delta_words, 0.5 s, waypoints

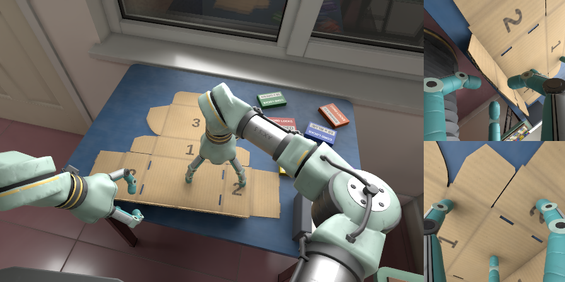R 27 605 348, 0 100 0, -6 1 -100, 142, tips 0 -78 146, 69 40 146, -70 39 146. L -171 565 224, 41 89 21, 15 -29 95, 46, tips 0 31 133, 27 -15 133, -27 -16 133. Base. Camera 620, 2 81 58, 100 -2 0

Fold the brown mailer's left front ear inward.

R right 1 down 13 near 3 tipaway 0 close 3t500501501i499499501m503500501 L left 21 down 4 away 2 tipnear 2 cw 12 tipright 5 close 1t500501501i500501501m500500500 B500500500
